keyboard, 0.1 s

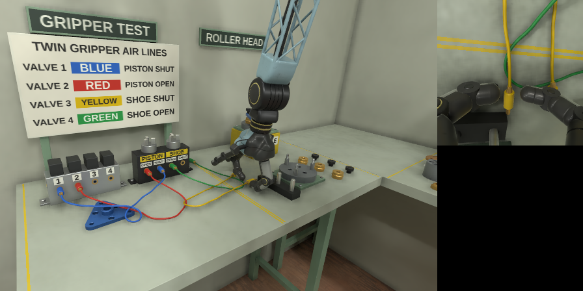R 105 362 718, -10 99 12, -64 -16 75, 25, tips 0 -25 158, 30 125 157, 0 23 160, -30 125 157. Camera 369, 2 33 95, 100 -5 0

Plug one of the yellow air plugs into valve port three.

> r1 x2 thumb 0 1 0 middle 0 -2 0
